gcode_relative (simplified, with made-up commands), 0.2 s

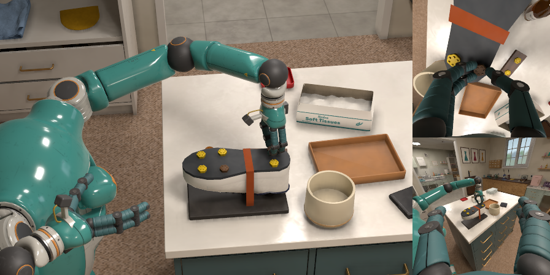R 283 -250 450, 54 84 -7, 84 -54 1, 126, tips 0 -75 146, 12 74 147, -12 74 147. L 562 245 162, 0 0 -100, -48 88 0, 14, tips 0 16 146, 12 -15 147, -12 -15 147. Base. Camera 603 -1137 1364, -12 75 -65, 99 12 -4

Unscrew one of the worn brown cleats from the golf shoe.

T2 G91 G1 X0.6 Y0.1 Z0.1 A0.0 B0.0 C2.3 S0.3
